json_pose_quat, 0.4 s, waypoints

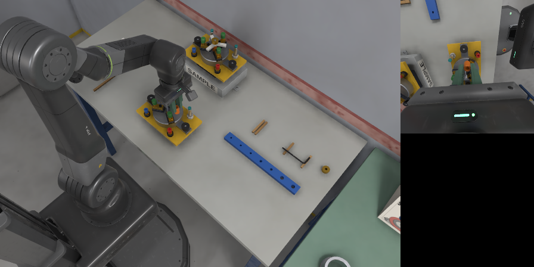R 405 18 184, 0 -1 -100, -100 0 0, 15. Base. Camera 34 -464 1068, 35 35 -87, 69 -72 -1
{"arm": {"position": [0.405, 0.018, 0.184], "rotation": [0.000, 0.709, -0.705, 0.003], "gripper": 0.015}, "base": [0.000, 0.000, 0.000]}

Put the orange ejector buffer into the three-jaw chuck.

{"arm": {"position": [0.415, 0.081, 0.178], "rotation": [-0.002, 0.709, -0.705, -0.001], "gripper": 0.000}}
